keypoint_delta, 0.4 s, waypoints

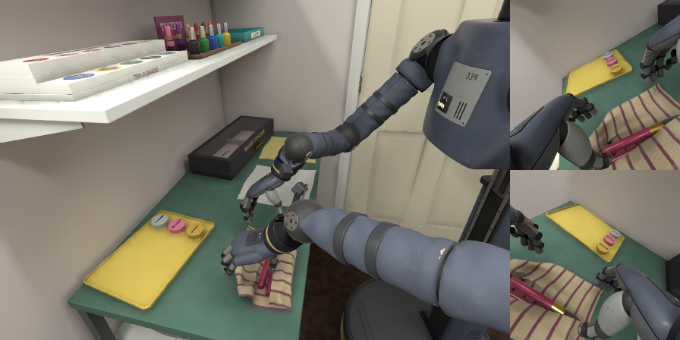R -4 490 576, 5 98 -20, -97 10 22, 70, tips 15 4 125, 21 90 125, 4 89 126, -12 90 122, -27 90 109. L -33 489 428, -1 98 19, 97 6 -24, 70, tips 15 -4 124, 21 -89 126, 4 -89 126, -12 -89 122, -28 -91 108. Base. Camera 1021, -3 50 87, 100 6 0

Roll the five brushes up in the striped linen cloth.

R549491475470509495479491497t500500500i500500500m500501500r500500500l500502500 L524493489515494503516503507t500500500i499501500r500500500l500500500 B500500500
